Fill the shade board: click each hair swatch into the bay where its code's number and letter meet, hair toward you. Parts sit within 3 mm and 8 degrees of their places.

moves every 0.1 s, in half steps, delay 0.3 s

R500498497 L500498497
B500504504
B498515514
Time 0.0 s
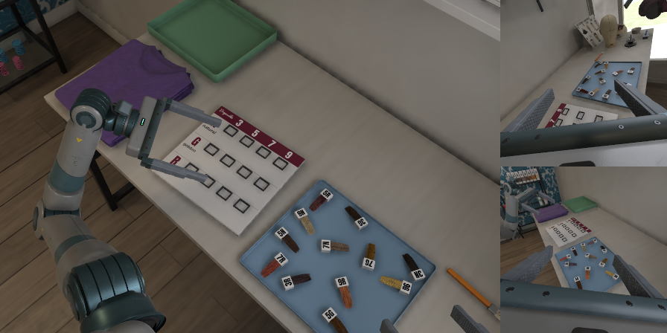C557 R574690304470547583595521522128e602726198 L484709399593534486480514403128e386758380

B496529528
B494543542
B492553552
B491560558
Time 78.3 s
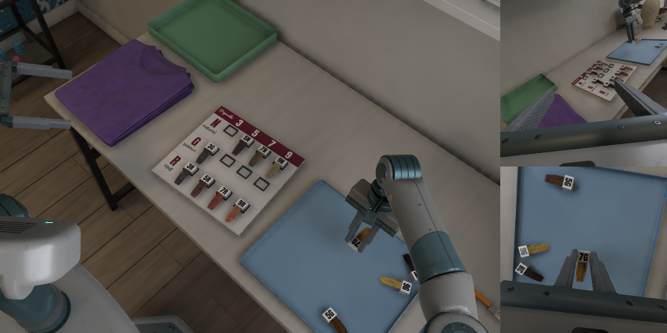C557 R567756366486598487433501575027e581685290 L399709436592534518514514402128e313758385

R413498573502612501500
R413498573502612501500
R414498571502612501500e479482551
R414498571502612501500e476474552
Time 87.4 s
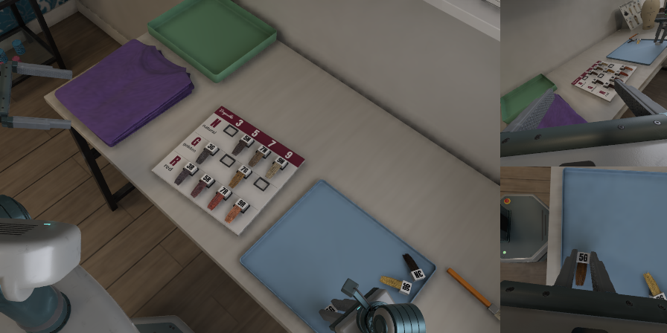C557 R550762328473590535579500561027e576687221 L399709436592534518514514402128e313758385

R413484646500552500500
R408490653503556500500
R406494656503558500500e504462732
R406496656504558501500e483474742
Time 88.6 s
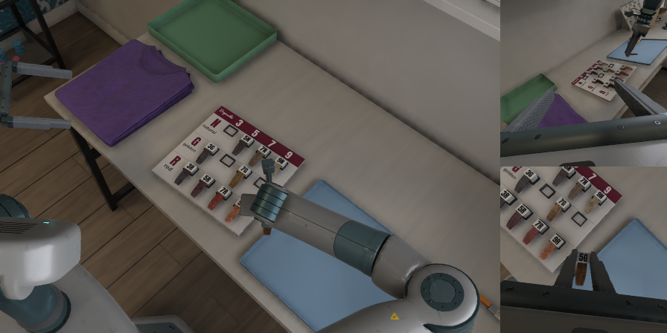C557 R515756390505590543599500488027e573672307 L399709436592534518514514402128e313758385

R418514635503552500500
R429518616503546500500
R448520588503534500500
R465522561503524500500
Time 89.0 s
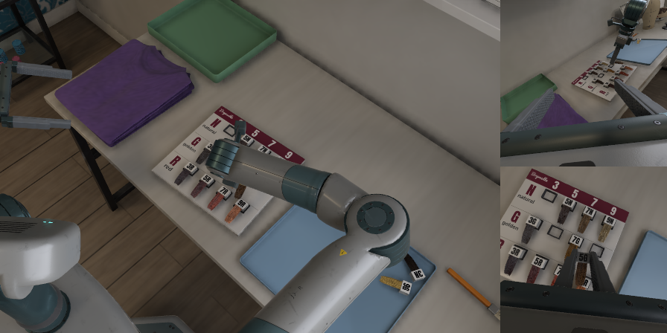C557 R502756414518590539591500458027e554673337 L399709436592534518514514402128e313758385

R480516535503514500500
hold
R497502505500504500500
hold
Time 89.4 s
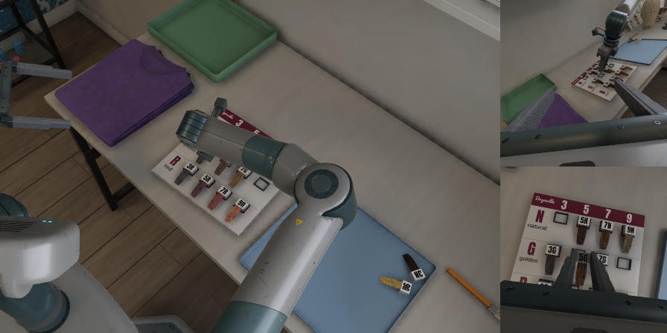C557 R492760430526590535580500440027e536677352 L399709436592534518514514402128e313758385

R501498498
hold
R501500498
R502508497
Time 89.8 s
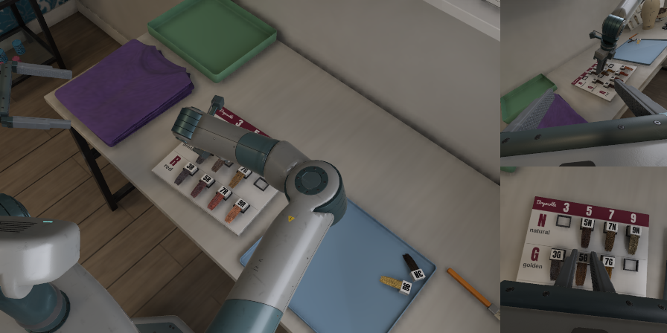C557 R491761433527590534578500438027e534679354 L399709436592534518514514402128e313758385

R502516497
R501522496
R501522496
R500522497
R500522497
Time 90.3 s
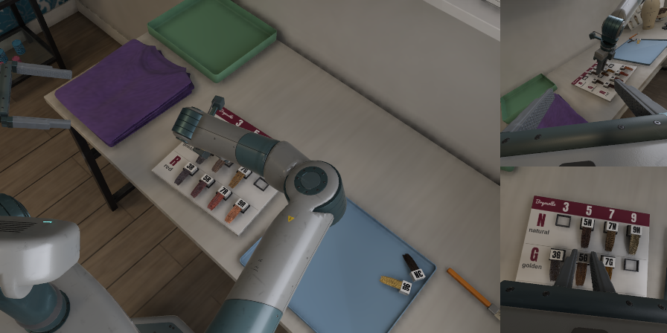C557 R491763433527590534578500437027e534680354 L399709436592534518514514402128e313758385

R501524498
R501526498
R501528498
R501524498
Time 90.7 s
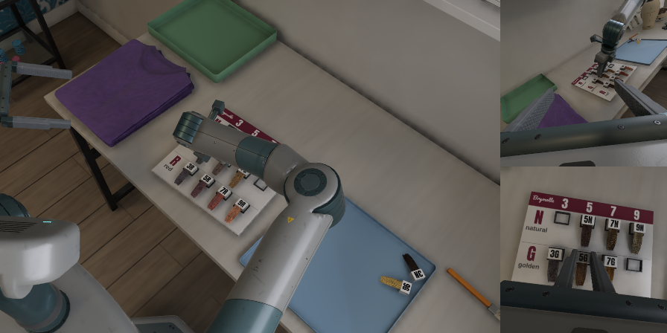C557 R491765433528590534578500437027e534682355 L399709436592534518514514402128e313758385

R501510498
R501498498
R501494498
hold
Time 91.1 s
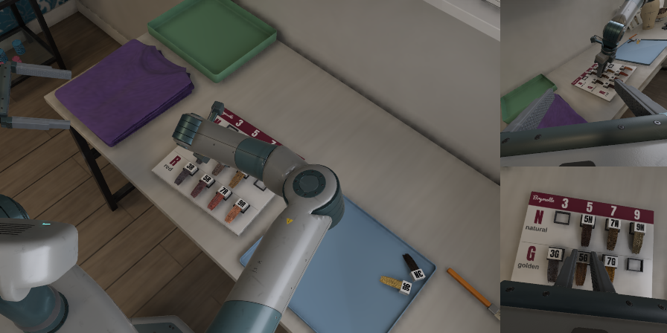C557 R491766433528589535578500437027e534682355 L399709435592534518514514402128e313758385

hold
hold
hold
R501496498500500500510
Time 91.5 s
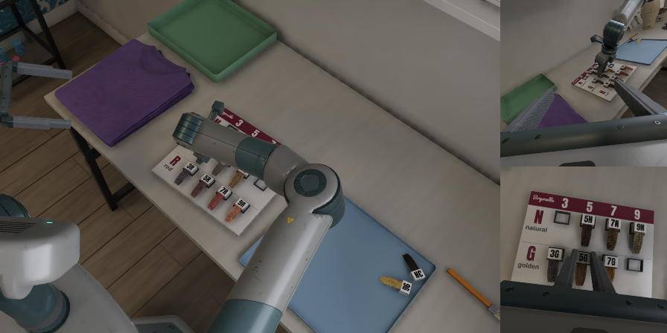C557 R491766433528590534578500437027e534682355 L399710436592534518514513402128e313758385

R501496498500500500508
hold
R500492497
R500478497
R502464497
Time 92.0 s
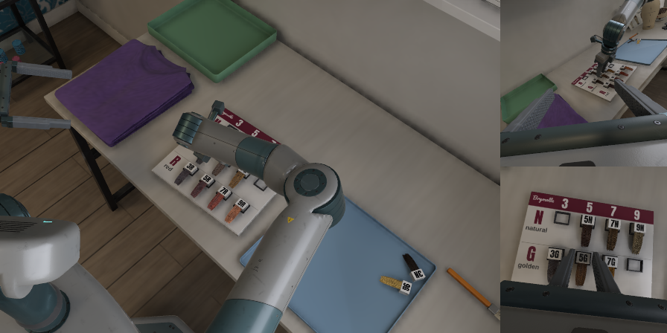C557 R491765433528590534578500437035e534682355 L399709436592534518514514402128e313758385

R510456490500504500500
R524454480500512500500e511466488
R547456467500524500500
R571460450501536498500
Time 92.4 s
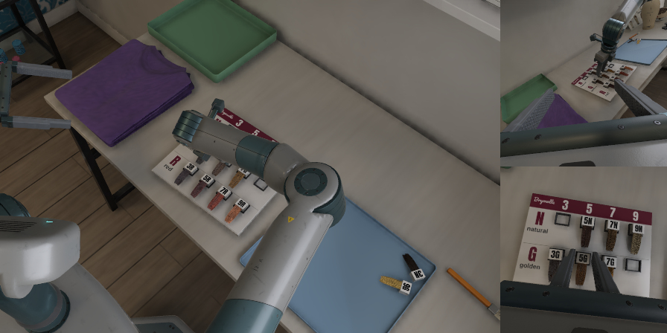C557 R491763433528590534578500437035e534681354 L399709436592534518514514402128e313758385

R600470430501550498500
R621476414501562498500
R636486402501570498500
R644492398501574498500e568488440
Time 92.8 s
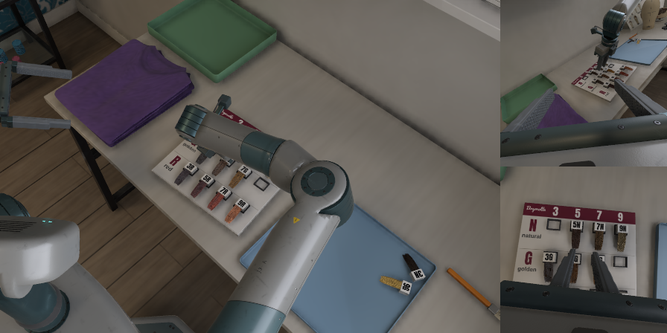C557 R497757429531590531572500430035e537676351 L399709436592534518514514402128e313758385

R645496396501576496500
R645496396501576496500
R644496395500576497500
R644496395500576497500
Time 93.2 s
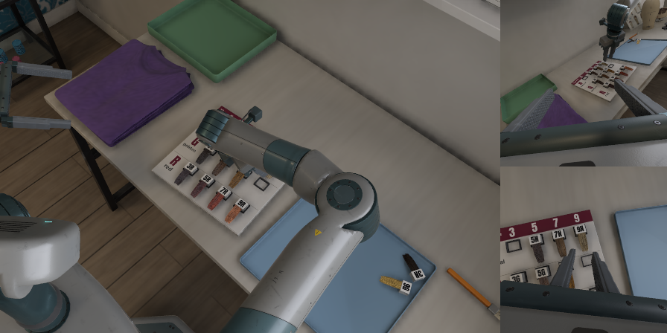C557 R516754415540589520544500410035e547673343 L399709436592534518514514402128e313758385

R645498394498576496500e558500431
R645498394498576496500
R644496395498576496500
R642496394498576496500
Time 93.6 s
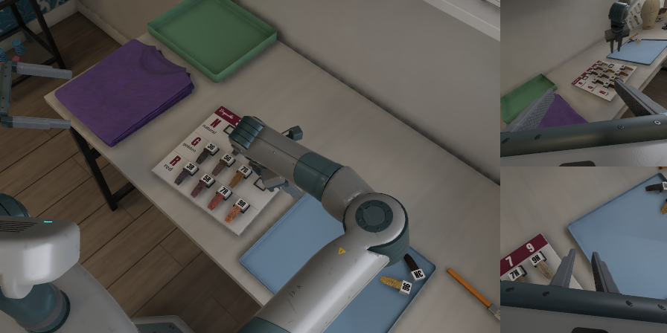C557 R538754400546589503506501400035e558673332 L399709436592534518514514402128e313758385

R642498394498576496500
R642498394498576496500
R641500396498576496500
R640502397500576497500
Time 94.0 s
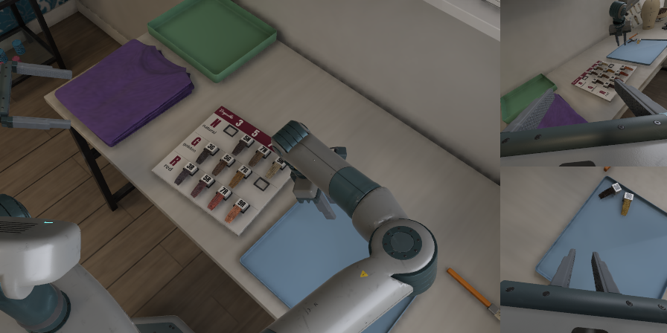C557 R560754384545588484466500406035e566673321 L399709436592534518514514402128e313758385

R641508396497576498500e531518441
R637514398497574498500
R626520407497566498500
R606526421500556497500
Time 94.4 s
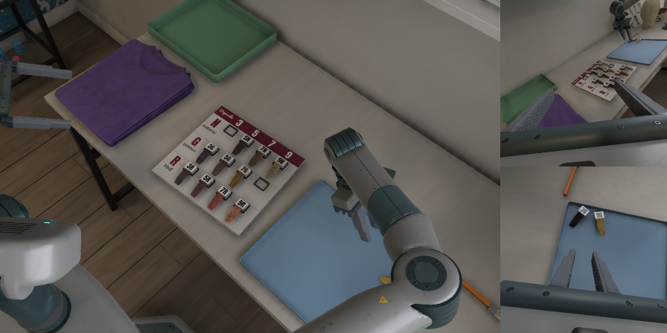C557 R584754366534587465428500431035e575677307 L399709436592534518514514402128e313758385

R582530438500542497500
R558530455500530497500
R534524472500518497500
hold
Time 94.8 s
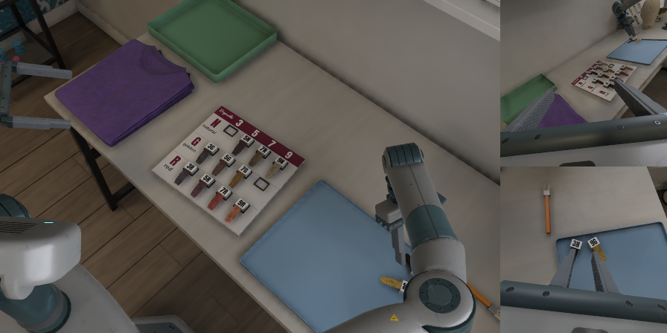C557 R601757354521586454410499457035e577679302 L399709436592534518514514402128e313758385

hold
hold
R501498498500500500500
hold
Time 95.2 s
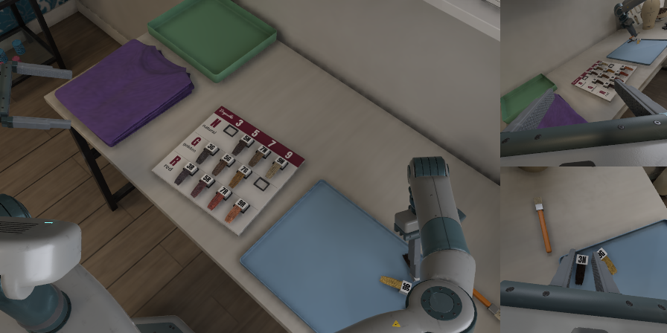C557 R608761348515586451405500470035e578683300 L399709436592534518514514402128e313758385

hold
hold
R496520499
R496536499
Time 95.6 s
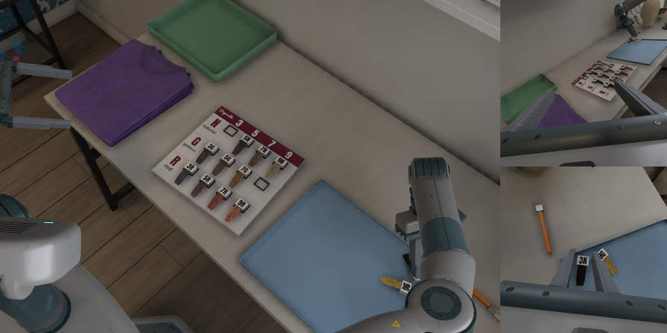C557 R609761348515586451405500470035e578683300 L399709436592534518514514402128e313758385

R496544499502500501500
R498534499
R498520499
hold
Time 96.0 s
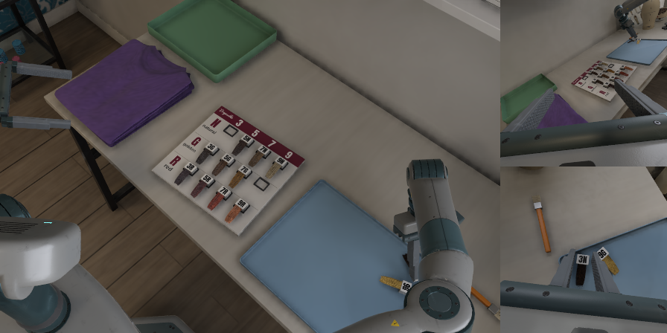C557 R608764348515586451405500470035e578684301 L399709436592534518514514402128e313758385

hold
R500500497500500500465
hold
hold
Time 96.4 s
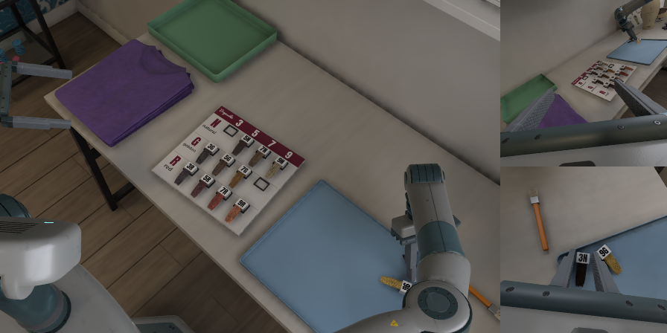C557 R608768348515586452405500470035e578687301 L399709436592534518514514402128e313758385

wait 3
R501480498
R498460499500498500500
R491446506500494500500
R479444517500488500500
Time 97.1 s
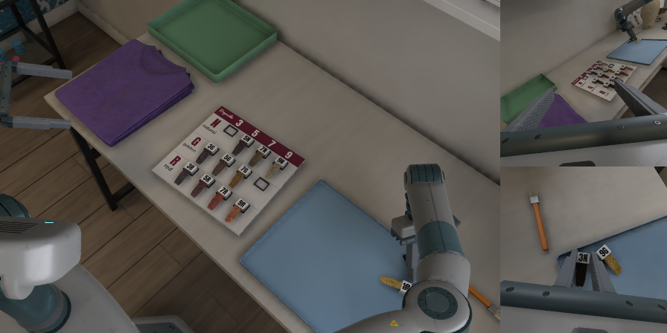C557 R608768348515586452405500470027e578687301 L399709436592534518514514402128e313758385

R459448535500478500500
R440456555500468500500
R415464580500454500500
R395474598500444500500
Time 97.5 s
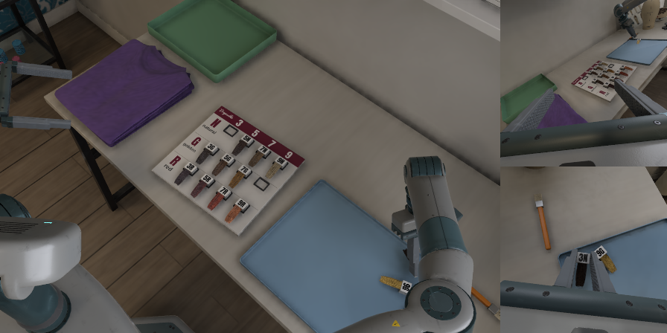C557 R606760351518586453406500465027e578682301 L399709436592534518514514402128e313758385

R382484610500436500500e459474576
R376490616500434500500
R372496618500432503500
R372498618500432503500
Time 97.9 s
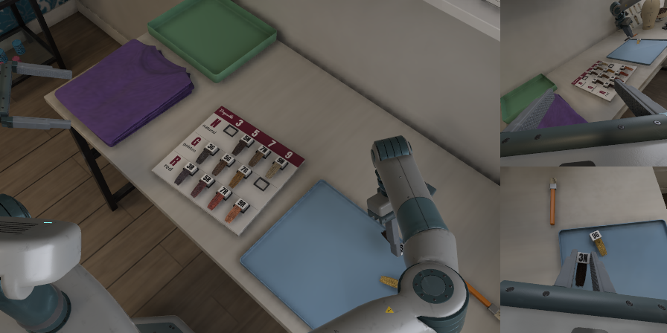C557 R594755362528586458416500445027e575679306 L399709436592534518514514402128e313758385

R372500618502432501500
R372500618502432501500
R372500618502432501500
R371500619502430501500
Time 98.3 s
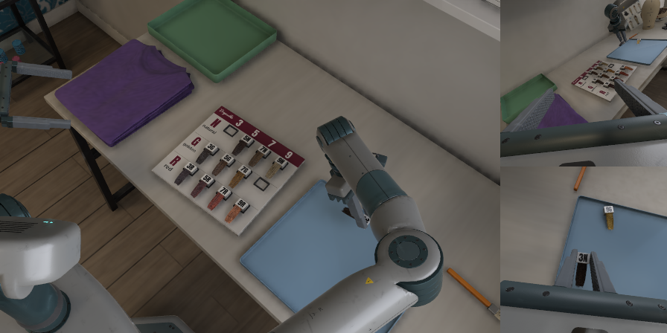C557 R575755381541586470441499419027e568676319 L399709436592534518514514402128e313758385

R371498619502430501500
R371498619500430500500e422496577
R369498618500430500500e420494573
R369498618502430501500
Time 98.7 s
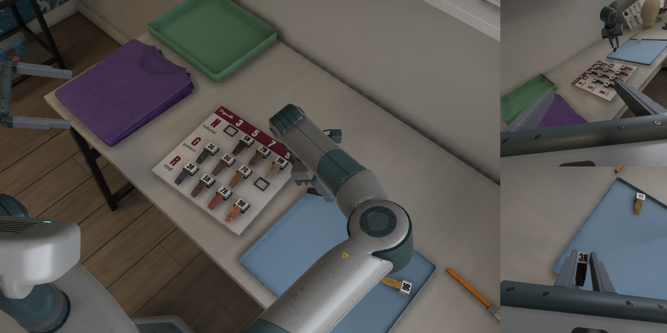C557 R556755400549586486474499403027e558675332 L399709436592534518514514402128e313758385

R369498618502430501500
R369498618502432501500
R368500620503432500500
R368502620503430500500
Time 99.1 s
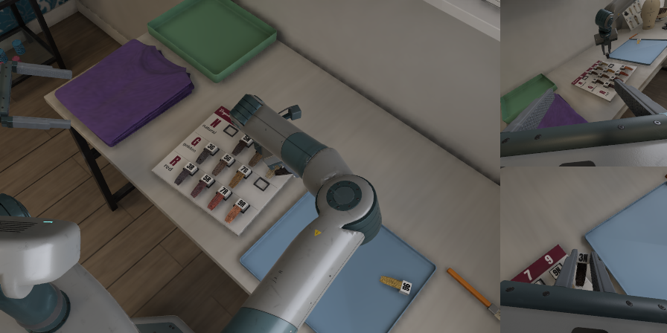C557 R536755419550586504511499401027e546675344 L399709436592534518514514402128e313758385

R368506620502430501500
R372508618503432502500
R382514606503438502500
R397518592504446501500
